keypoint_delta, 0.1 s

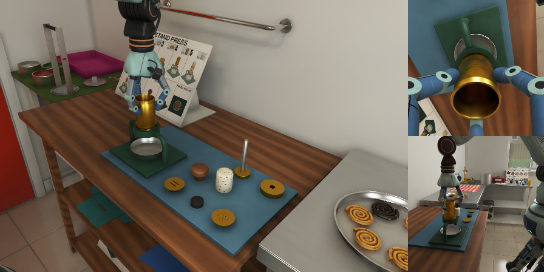R -144 340 743, -1 100 0, -100 -1 -2, 47, tips 0 -32 146, 28 15 146, -27 16 146. Base. Camera 1312, 2 50 87, 100 -4 0

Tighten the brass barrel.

R500500500480500476520500524t500511496i485493494m514491495 B500500500
